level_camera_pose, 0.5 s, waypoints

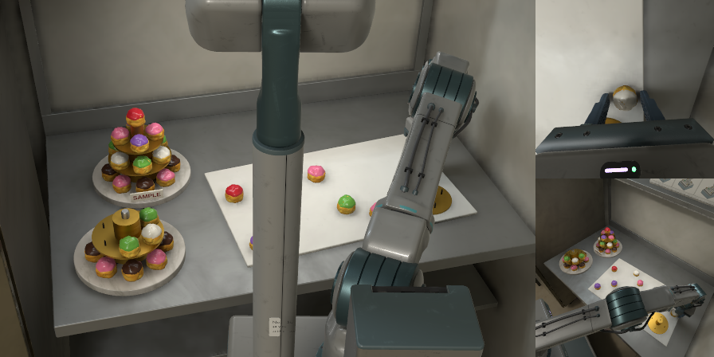R 372 1042 1429, 0 100 0, 94 0 33, 52. Camera 1068, 1 61 79, 100 -1 0
R593760607500600500594500533052

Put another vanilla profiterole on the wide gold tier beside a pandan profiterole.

R593760607500600500594500533034
